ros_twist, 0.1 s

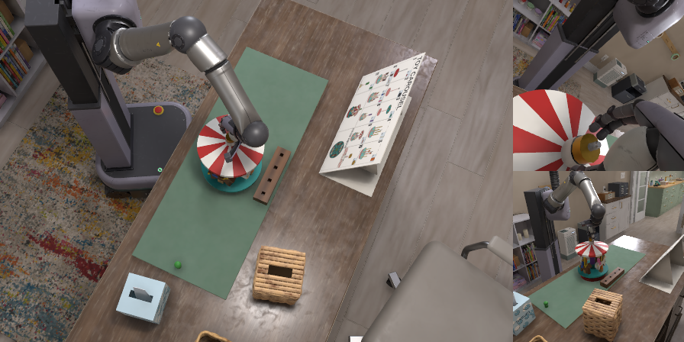R 375 -367 266, 0 0 -100, -50 87 0, 41, tips 13 11 104, 20 64 105, 5 65 105, -8 34 54. Base. Camera 345 -1005 1671, 6 35 -93, 100 -8 4

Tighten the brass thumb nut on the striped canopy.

twist: {linear: {x: 0.000, y: 0.000, z: 0.000}, angular: {x: 0.00, y: 0.00, z: 0.00}}
gripper: {position: 0.037}
thumb: {thumb_x: 0.000, thumb_y: 0.000, thumb_z: 0.000}
index: {index_x: 0.000, index_y: 0.000, index_z: 0.000}
middle: {middle_x: 0.000, middle_y: 0.000, middle_z: 0.000}
ring: {ring_x: 0.000, ring_y: 0.000, ring_z: 0.000}
cmd_vel: {linear: {x: 0.000, y: 0.000}, angular: {z: 0.00}}
